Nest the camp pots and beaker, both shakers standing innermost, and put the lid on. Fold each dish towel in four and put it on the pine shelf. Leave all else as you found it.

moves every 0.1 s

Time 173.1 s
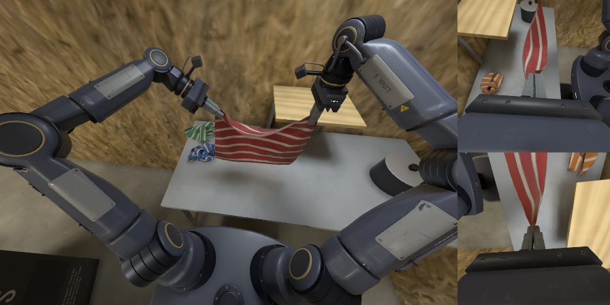C551 R569580349500600500512500599002e602549284 L496580358576564490487500401002e410548298 E508552

hold
hold
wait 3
R501500499 L501500499
R502501500e498497498 L502501500
R503503501e497496497 L503502501
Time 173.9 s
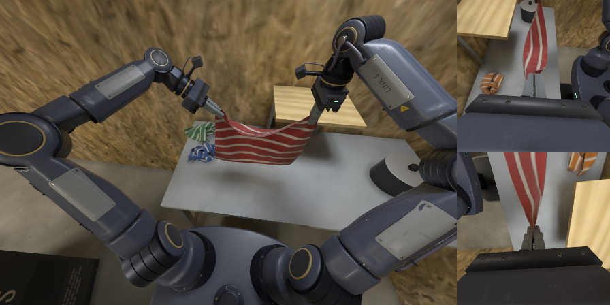C551 R570580349500600500512500599002e602549283 L496580358576564490487500401002e410549298 E508552

R504504502e497497498 L503504502
R506506503 L504506504
R508507505 L505508505
R511509506 L507509507
R512511507 L508511508
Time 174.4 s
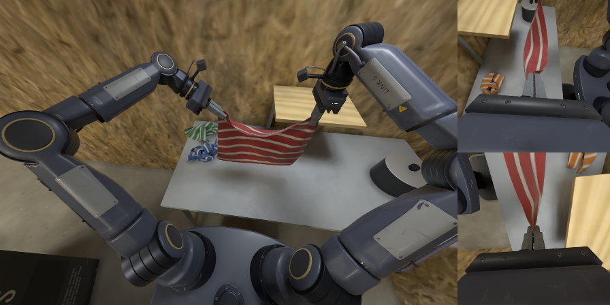C551 R573584352500600500512500599002e603549283 L499583361576564490487500401002e410550302 E508552

R513513508 L509512508e502510516
R514514509 L509514509
R515514510 L510514510
R515514510 L510514510
R514513509 L510513510
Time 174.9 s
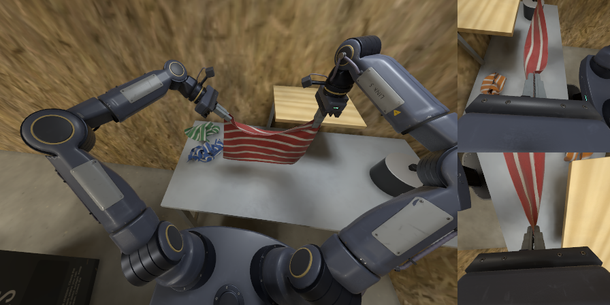C551 R580591357500600500512500599002e605552286 L504591366576564490487500401002e412555309 E508552

R513512507 L509512509
R511510506 L507510507
R509509506 L506509506
R507506504 L505506505
R506505503 L504505503
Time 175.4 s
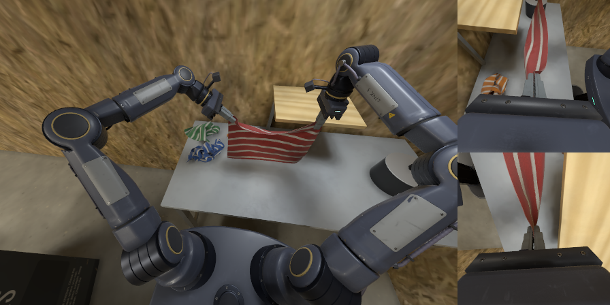C551 R585596361500600500512500599002e607555287 L508596371576564490487500401002e415558314 E508552

R504503501 L502503502
R502502501 L501502500
hold
hold
hold
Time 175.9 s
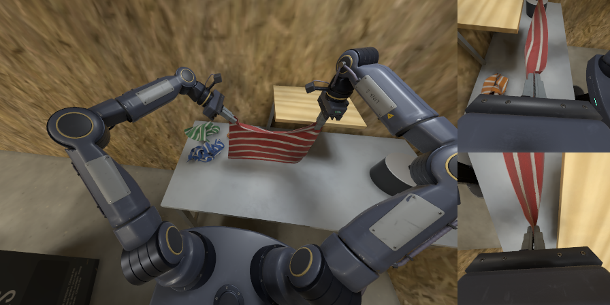C551 R587597362500600500512500599002e607556288 L508597372576564490487500401002e415559315 E508552

hold
hold
hold
hold
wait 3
R501499498 L499499499500500499500
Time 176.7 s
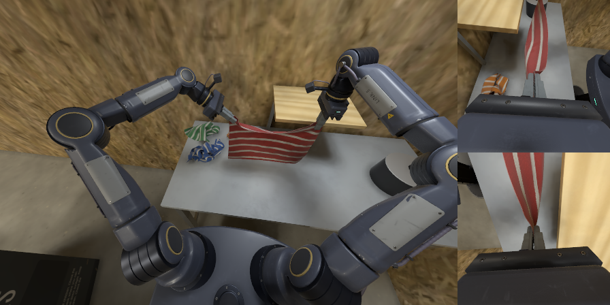C551 R587597362500600500512500599002e607556288 L508597372576564490487500401002e415559315 E508552

L498499499500500498500
R502499498 L497499499499500497500
R502499498 L497499500499500496500
R503499498 L497499500500500496500
R502499499 L498499499500500496500
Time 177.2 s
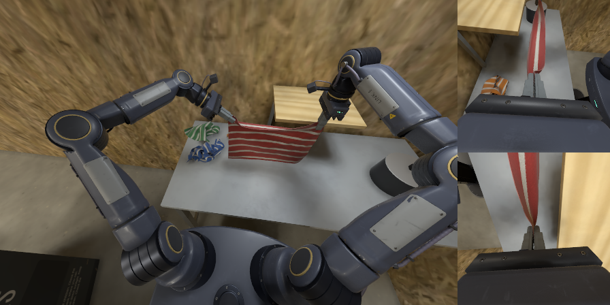C551 R588597361500600500512500599002e608556287 L507597372579560490488500401002e413561315 E508552

R502499499 L498499499500500497500
R502499498 L497500499499500497500
R503499498 L497500499499500497500
R503499498 L497499499500500496500
R502499499500501500500
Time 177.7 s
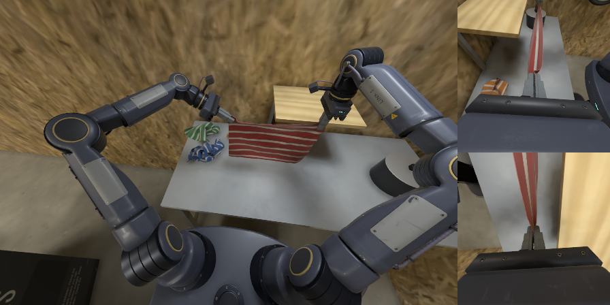C551 R589597361500600500512500599002e608556287 L506597372583554490488500401002e410563315 E508552

hold
R499500499500500500500 L500500499500500501500
hold
hold
hold
